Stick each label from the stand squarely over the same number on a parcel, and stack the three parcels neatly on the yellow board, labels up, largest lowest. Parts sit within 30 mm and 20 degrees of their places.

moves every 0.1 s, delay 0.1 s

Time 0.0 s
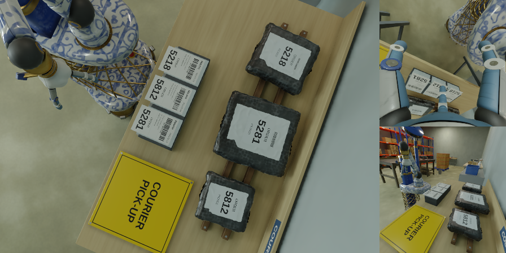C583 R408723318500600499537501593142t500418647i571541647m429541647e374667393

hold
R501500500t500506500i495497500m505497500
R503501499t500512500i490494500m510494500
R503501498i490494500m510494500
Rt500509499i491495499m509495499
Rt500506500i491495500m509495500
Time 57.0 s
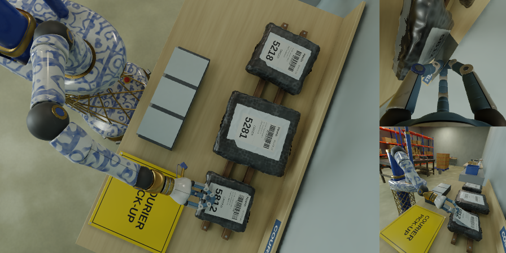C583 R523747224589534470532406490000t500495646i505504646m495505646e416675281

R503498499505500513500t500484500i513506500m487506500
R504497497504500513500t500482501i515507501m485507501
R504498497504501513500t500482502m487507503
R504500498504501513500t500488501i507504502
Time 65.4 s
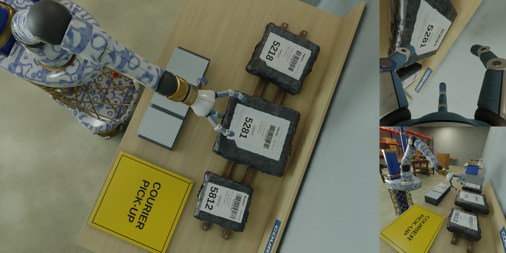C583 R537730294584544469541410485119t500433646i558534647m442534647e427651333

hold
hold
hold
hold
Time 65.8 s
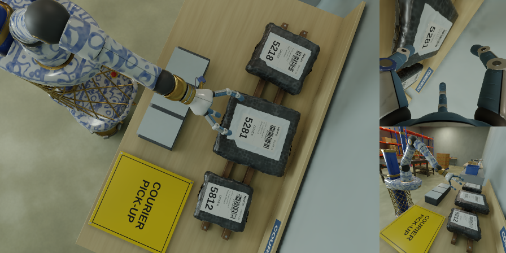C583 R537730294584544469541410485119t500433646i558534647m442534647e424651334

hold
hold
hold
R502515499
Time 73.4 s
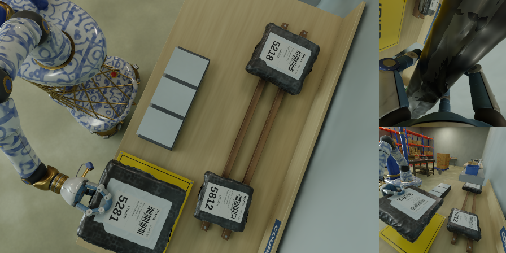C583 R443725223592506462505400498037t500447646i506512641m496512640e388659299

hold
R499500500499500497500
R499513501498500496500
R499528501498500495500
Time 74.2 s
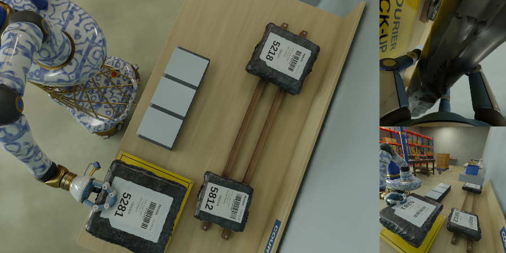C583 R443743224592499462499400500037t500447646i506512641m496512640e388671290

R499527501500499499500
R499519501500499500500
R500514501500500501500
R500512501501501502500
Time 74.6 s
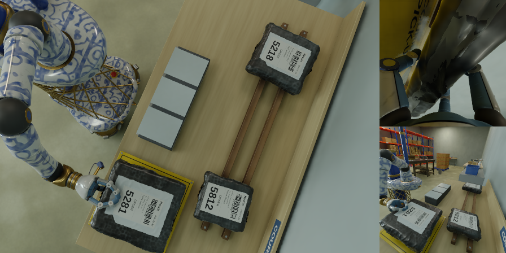C583 R442755224593501463501400500037t500447646i506512641m496512640e389681285

R500507501
hold
hold
hold
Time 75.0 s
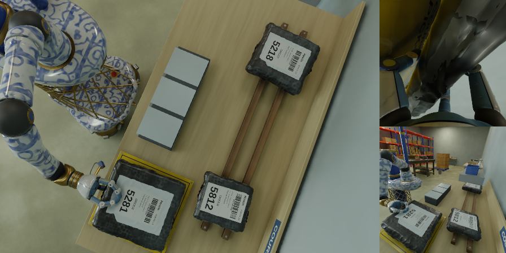C583 R443758224592505462504400498037t500447646i506512641m496512640e389682284

hold
hold
R500497501
hold
hold
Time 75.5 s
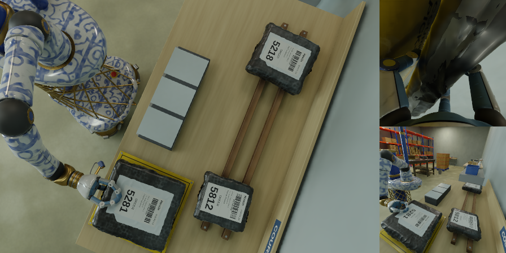C583 R443758224592505462504400498037t500447646i506512641m496512640e389682284

hold
R500499500500499501500t500520498i491491493m509491493
R501499500501499502500t500501500i499500500m501500500
R501499500500500501500t500499500i501500500m499500500
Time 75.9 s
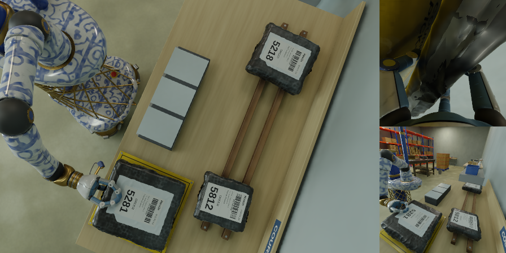C583 R443758224592507463507400498038t500446646i506512641m495512640e390681285

R501499500500500501500t500499500i502501500m499501500
R501499500501500502500t500501500m499502500
R502499500501500503500t500502500i502502500m498502500
R502499500502500504500t500498500i515506503m484506503
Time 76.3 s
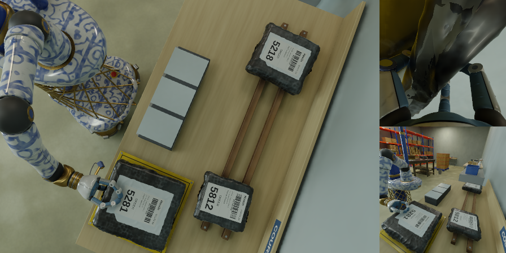C583 R443758224592510463509401496045t500439645i509513641m494513641e390680285

R501499500503500506500t500492501i528511505m471510505
R500499500503500507500t500487501i536515505m462515505
R501499500503500507500t500488501i531513503m467513503
R501500500503500508500t500486499
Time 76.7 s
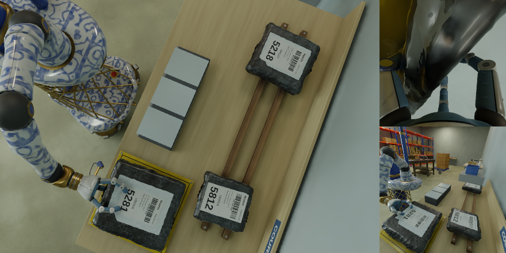C583 R444758224591519463518402493088t500432647i537524647m464524646e392676287

R501501499503501508500t500485498i510504500m489504500
R501502499503501508500
R500502500504500508500t500484496
R499502500504500508500t500484495
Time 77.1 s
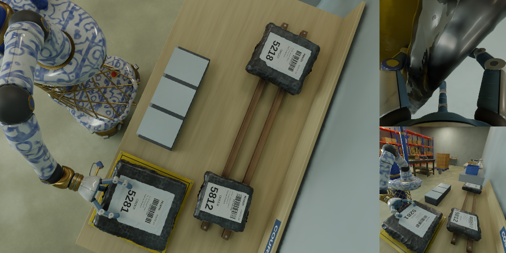C583 R445758223589529464527404490109t500432650i551530647m448530647e395672290

R498502500503500508500t500483494
R491502504503500507500t500482493
R482503507502500505500t500481493
R477503509t500481493
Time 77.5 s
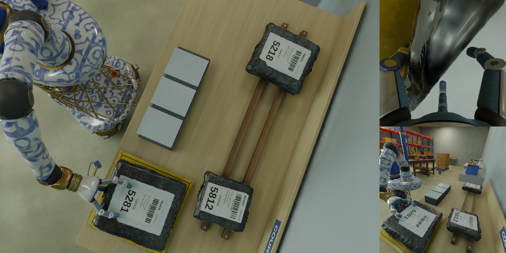C583 R442758225586538465535407486110t500430648i551530647m448530647e395668293

R476503509t500480493
R476502510501500502500
R477499509
R480488508
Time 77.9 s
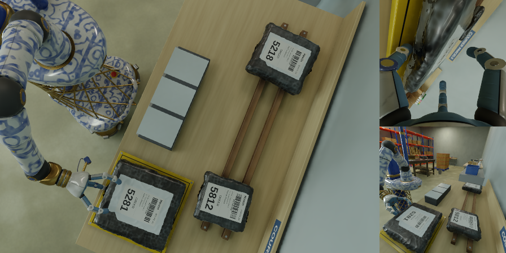C583 R433758228585538465536408486112t500427647i551530647m448530647e392666294

R485476507501500501500
R489470505t500493498
R491474503t500510504
R495485501t500515505
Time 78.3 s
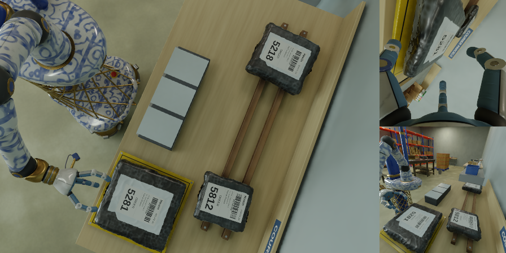C583 R427748231585540465537408485123t500411642i551530647m448530647e389659299

R499494501t500515504
Rt500510502
Rt500507501
Rt500506500
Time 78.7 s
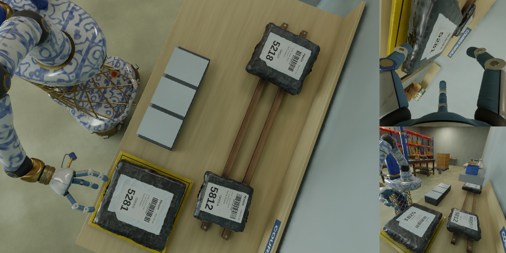C583 R427745231585540465537408485112t500428647i551530647m448530647e388656301

Rt500505500
R500501499t500505500
Rt500504500
Rt500504500
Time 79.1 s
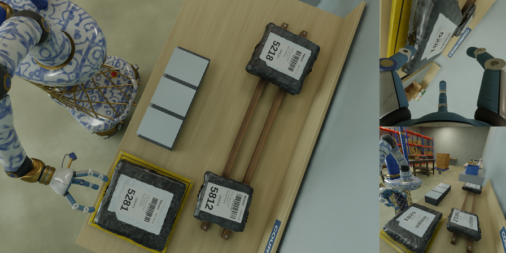C583 R427746231585540465537408485107t500435647i551530647m448530647e388657301

Rt500504500
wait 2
R506486505
R513474512
R524479524
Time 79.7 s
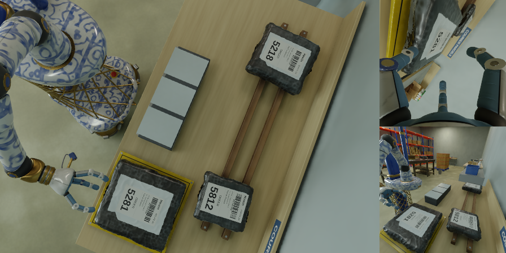C583 R428743231585540465537408485104t500439647i551530647m448530647e389655303

R534491533500501500500
R538497537
R539498538500500499500
R538498538500500499500
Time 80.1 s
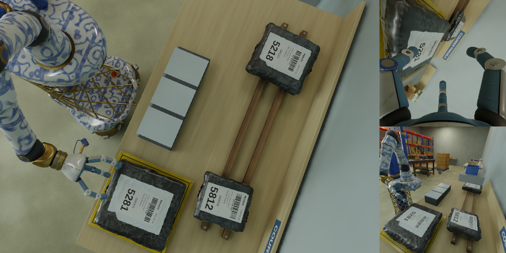C583 R442737246585539464536408485104t500439647i551530647m448530647e393645316

R539498537
R539498538500500500500
R539498538
R537498537500501499500
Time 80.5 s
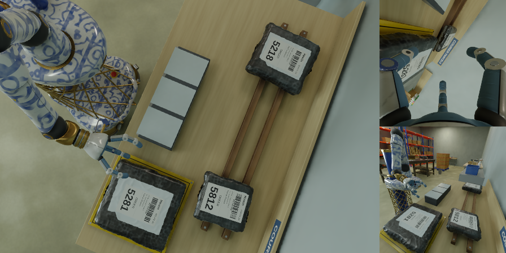C583 R458737261585539464536408485104t500439647i551530647m448530647e396642324

R538498537
R539499538
R539498537499500500500
R538498537
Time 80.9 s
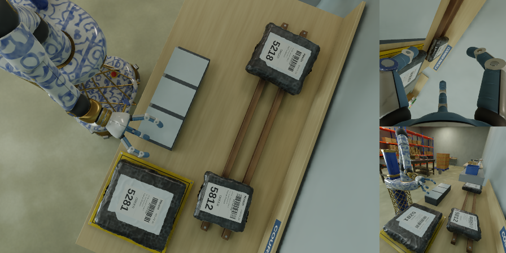C583 R474736277585538462535407485104t500439647i551530647m448530647e401640332

R538498537500500499500
R538498537500501499500
R539498537
R539498538
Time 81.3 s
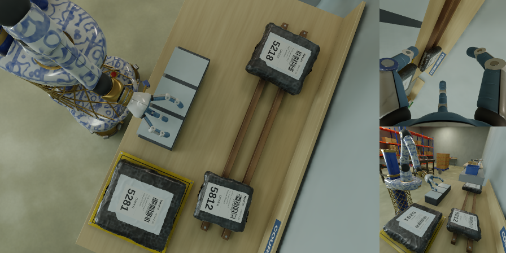C583 R491735293585537461534407485104t500439647i551530647m448530647e408640339

R538498537500501499500
R538498537
R539498537
R539498537
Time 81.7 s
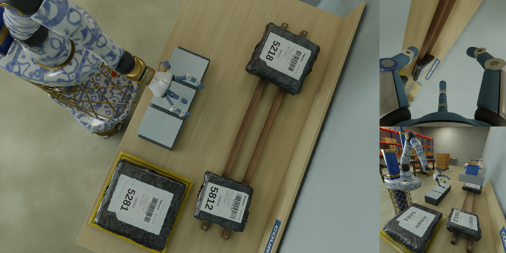C583 R508734310584536460533407485104t500439647i552530647m448530647e415641347

R538498537499501499500
R538498537
R538498537
R538497537500500499500
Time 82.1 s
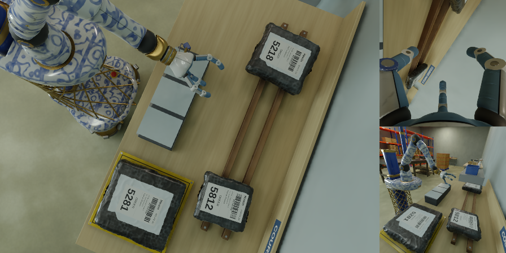C583 R525734326584535459532406485104t500439647i551530647m448530647e424645355

R538497537
R538498537
R538498537500501499500
R539498538
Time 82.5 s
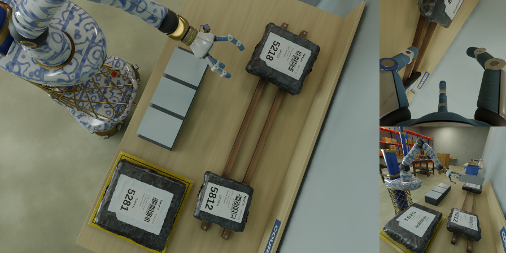C583 R541733342584535459532406485104t500439647i552530647m448530647e433652363

R539498538
R539497536499500499500
R537497535
R530498530500500499500
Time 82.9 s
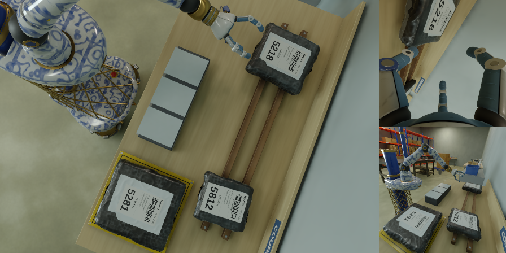C583 R558732359584534457531406485104t500439647i552530647m448530647e441662373

R522498521
R513498510
R504499503
hold
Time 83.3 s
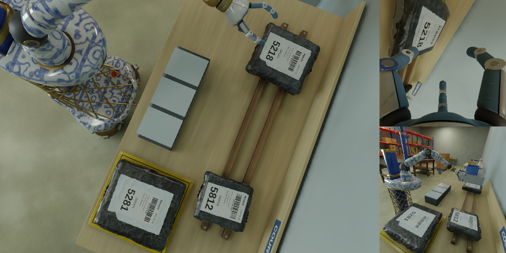C583 R568732368584534457530406485104t500439647i552530647m448530647e447670377

hold
R501515499499500498500
R503531499498500496500
R504539499497499495500
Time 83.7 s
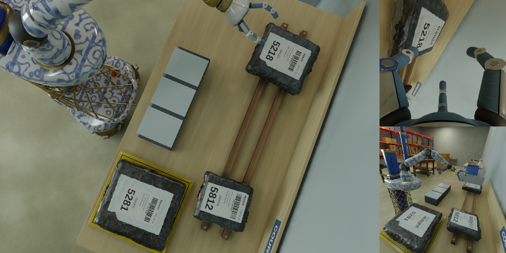C583 R568734368584533457529405485104t500439647i552530647m448530647e448672377

R503539499497499495500
R501535498498500496500
R501530499499500497500
R502526499
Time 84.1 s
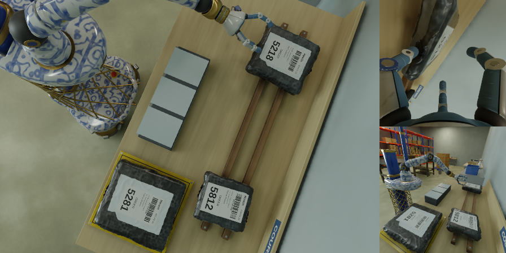C583 R570750368586525456523403489104t500439647i552530647m448530647e453684380

R503524499499500499500
R508514496499500499500
R513504493
R516500491500500499500
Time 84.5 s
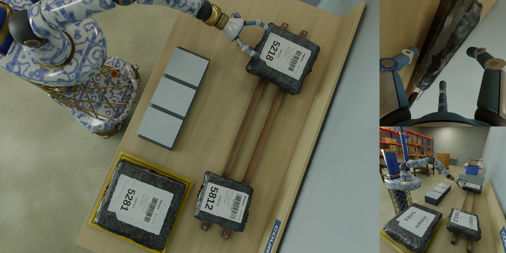C583 R572760367587523456521403490104t500439647i552530647m448530647e456693381

R516500491499500498500
R516499492499499498500
R516499492
R513499493500500499500
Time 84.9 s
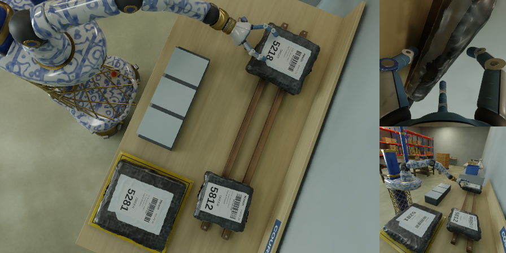C583 R579760364587521456519402491104t500439647i552530647m448530647e458700379

R510499495t500502500i499499500m502499500
R508499496t500508500i494496500m507496500
R507500496t500511500i491494500m510494500
R504501498t500510500i491494500m510494500
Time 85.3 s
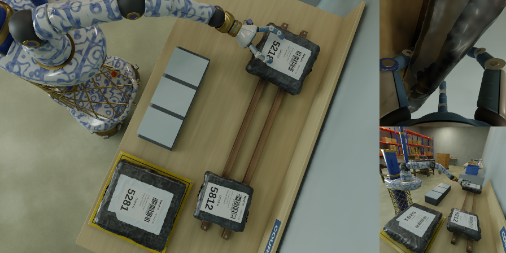C583 R584759361587520456518402491101t500442647i550529647m450529647e459706377

Rt500495500i491494500m510494500
R500500500i490494500m510494500
Ri490494500m510494500
R500502500i489494500m511494500
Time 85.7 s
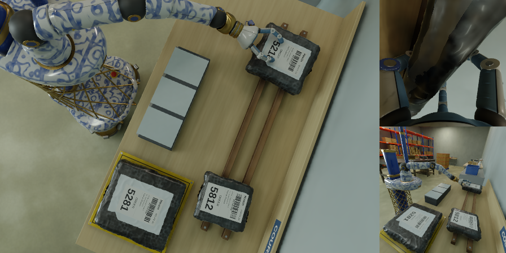C583 R585760360587520456518402491080t500442647i538521647m463521647e460707376

Ri489494500m511494500
Ri488493500m511493500
Rt500504500i494496499m505496499
R500502500t500514499i489492495m510492495
